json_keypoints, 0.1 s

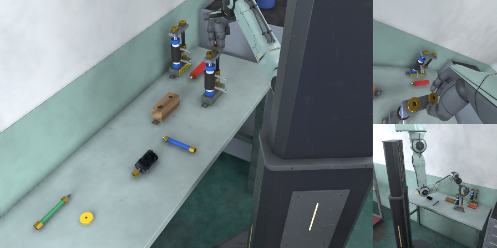R 524 179 221, -1 -1 -100, 97 24 -1, 31, tips 19 31 149, 31 81 150, 8 81 150, -13 49 75. Base. Camera -738 289 952, 75 1 -66, -1 -100 -3
{"arm": {"points": [524.9, 179.8, 341.3, 499.4, 173.0, 221.5, 548.8, 185.2, 221.1], "thumb": [19.4, 30.9, 148.6], "index": [30.8, 80.9, 149.8], "middle": [7.7, 80.9, 150.2], "ring": [-13.3, 48.5, 75.4]}, "base": [0.0, 0.0, 0.000]}

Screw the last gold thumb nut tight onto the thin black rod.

{"arm": {"points": [525.4, 179.3, 341.6, 503.2, 166.7, 221.6, 547.3, 192.1, 221.6], "thumb": [19.3, 30.4, 148.6], "index": [30.8, 80.6, 149.9], "middle": [7.7, 80.5, 150.1], "ring": [-13.2, 48.6, 78.9]}, "base": [0.1, 0.0, 0.000]}
